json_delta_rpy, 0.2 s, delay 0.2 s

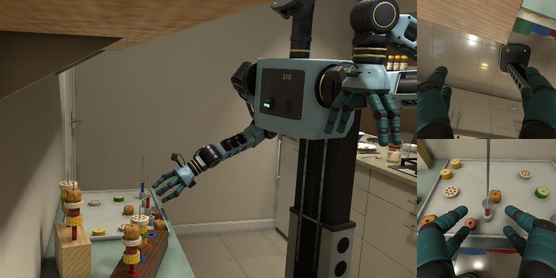R 356 -324 89, 80 -18 -58, -22 -98 0, 54, tips 19 -35 131, 19 35 131, -19 35 131, -19 -36 131. L 271 434 427, 0 0 -100, 0 -100 0, 112, tips 19 66 131, 19 -66 131, -19 -66 131, -19 66 131. Base. Camera 937 972 548, -50 -85 -18, -86 50 4

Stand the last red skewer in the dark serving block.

{"right": {"position": {"x": 18.1, "y": -5.1, "z": -2.4}, "grip": 0.36, "thumb": {"thumb_x": 0.0, "thumb_y": 2.1, "thumb_z": 0.0}, "index": {"index_x": 0.0, "index_y": -1.6, "index_z": 0.0}, "middle": {"middle_x": 0.0, "middle_y": -1.7, "middle_z": 0.0}, "ring": {"ring_x": 0.0, "ring_y": 1.7, "ring_z": 0.0}}, "left": {"position": {"x": 0.5, "y": -0.3, "z": 0.0}}}
